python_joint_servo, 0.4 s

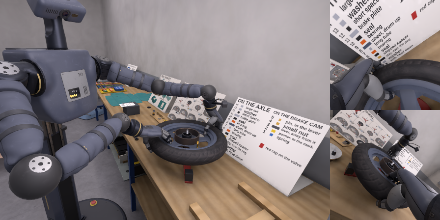R joints 58 27 -88 118 13 -55 57, 450 83 105, 24 23 -94, 65 69 33, 66, tips 15 10 125, 21 93 128, 4 89 125, -13 93 122, -27 91 108. L joints 65 32 -57 63 47 -89 68, 665 290 103, -23 -26 -94, -66 -67 35, 63, tips 16 -7 124, 21 -85 125, 4 -85 125, -12 -85 121, -27 -82 109. Torso joints 714. Base. Camera 694 -568 523, -29 89 -34, 95 32 2
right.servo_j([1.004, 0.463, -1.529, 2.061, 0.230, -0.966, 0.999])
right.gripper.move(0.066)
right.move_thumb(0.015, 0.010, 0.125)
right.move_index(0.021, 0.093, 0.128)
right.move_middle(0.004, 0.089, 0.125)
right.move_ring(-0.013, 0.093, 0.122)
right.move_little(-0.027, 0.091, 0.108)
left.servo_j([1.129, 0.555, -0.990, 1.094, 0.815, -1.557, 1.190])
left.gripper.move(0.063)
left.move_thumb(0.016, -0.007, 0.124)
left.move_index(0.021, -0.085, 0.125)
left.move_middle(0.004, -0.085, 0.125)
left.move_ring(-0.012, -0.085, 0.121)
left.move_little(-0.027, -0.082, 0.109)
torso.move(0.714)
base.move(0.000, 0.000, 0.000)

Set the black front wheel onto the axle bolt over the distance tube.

right.servo_j([0.985, 0.463, -1.536, 2.059, 0.202, -0.970, 1.009])
right.gripper.move(0.051)
right.move_thumb(0.018, 0.046, 0.117)
right.move_index(0.021, 0.085, 0.129)
right.move_middle(0.005, 0.077, 0.124)
right.move_ring(-0.013, 0.086, 0.122)
right.move_little(-0.028, 0.090, 0.109)
left.servo_j([1.118, 0.557, -0.989, 1.098, 0.814, -1.549, 1.197])
left.gripper.move(0.048)
left.move_thumb(0.015, -0.041, 0.118)
left.move_index(0.020, -0.063, 0.122)
left.move_middle(0.004, -0.072, 0.123)
left.move_ring(-0.012, -0.079, 0.121)
left.move_little(-0.027, -0.077, 0.110)
torso.move(0.715)
